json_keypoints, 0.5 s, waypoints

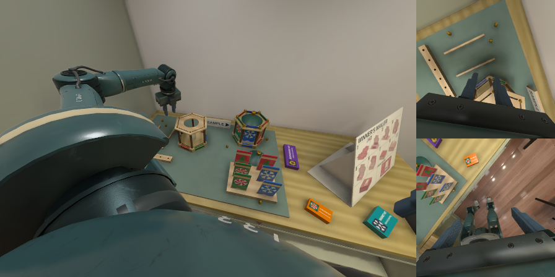R 330 -126 398, 0 0 -100, 0 -100 0, 110. L 355 667 184, -1 22 -98, 100 -4 -2, 34. Base. Head 48 44. Camera 84 61 594, 48 54 -69, 74 -67 0
{"right": {"points": [329.6, -125.7, 517.8, 329.6, -60.5, 397.8, 329.5, -190.5, 397.7]}, "left": {"points": [356.5, 640.8, 300.9, 382.6, 666.0, 183.4, 328.2, 668.4, 184.4]}, "base": [0.0, 0.0, 0.000], "head": [0.838, 0.766]}

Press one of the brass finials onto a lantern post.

{"left": {"points": [340.8, 737.2, 220.8, 383.5, 763.6, 108.4, 334.5, 787.2, 108.5]}}
